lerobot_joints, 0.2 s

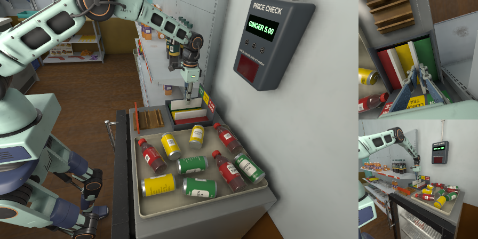R joints -13 56 1 61 -1 62 14, 657 155 73, 1 0 -100, 0 100 0, 9. Torso joints 416. Base. Camera 421 -515 536, 22 74 -64, 97 -25 5
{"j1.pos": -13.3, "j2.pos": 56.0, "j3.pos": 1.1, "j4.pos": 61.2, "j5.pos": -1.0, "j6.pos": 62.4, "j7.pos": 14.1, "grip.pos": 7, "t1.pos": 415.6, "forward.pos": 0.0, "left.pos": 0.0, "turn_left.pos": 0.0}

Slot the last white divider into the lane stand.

{"j1.pos": -13.3, "j2.pos": 57.0, "j3.pos": 1.1, "j4.pos": 60.2, "j5.pos": -1.0, "j6.pos": 62.5, "j7.pos": 14.1, "grip.pos": 5, "t1.pos": 415.6, "forward.pos": -0.1, "left.pos": 0.0, "turn_left.pos": 0.0}
